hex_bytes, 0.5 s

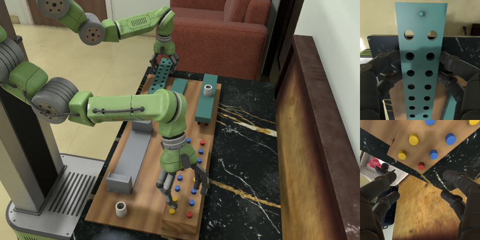R 41 735 490, 21 90 -37, 87 0 49, 70, tips 18 -43 146, 18 43 147, -18 43 147, -18 -43 147. L -43 853 1252, 0 100 0, 98 0 -19, 52, tips 18 34 146, 18 -34 146, -18 -34 146, -18 34 146. Base. Camera 1597, 2 69 73, 100 -4 0

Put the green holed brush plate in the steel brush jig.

80080080080080080070D800800800800800800800800800800800800801803757800800800B48800800800800800800800800800800800800800800800
